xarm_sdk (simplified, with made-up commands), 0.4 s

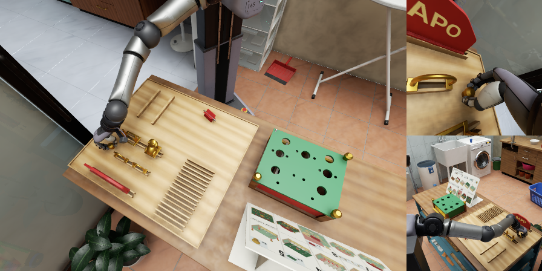R 221 -732 31, 1 0 -100, -27 -96 -1, 19, tips 12 21 104, 20 52 106, 6 53 105, -9 34 54. Base. Camera 725 -581 748, -43 23 -88, 51 86 -3
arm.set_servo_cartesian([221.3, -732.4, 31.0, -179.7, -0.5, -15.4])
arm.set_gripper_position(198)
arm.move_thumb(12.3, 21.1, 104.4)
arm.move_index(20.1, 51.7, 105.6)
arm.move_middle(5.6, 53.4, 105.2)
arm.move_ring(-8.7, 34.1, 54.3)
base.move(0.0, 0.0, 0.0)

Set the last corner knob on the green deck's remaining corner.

arm.set_servo_cartesian([221.5, -732.7, 38.2, -179.7, -0.5, -15.5])
arm.set_gripper_position(34)
arm.move_thumb(13.3, 33.7, 101.3)
arm.move_index(19.2, 44.2, 103.7)
arm.move_middle(5.1, 48.2, 102.9)
arm.move_ring(-8.7, 34.1, 51.2)
base.move(0.1, 0.0, 0.0)
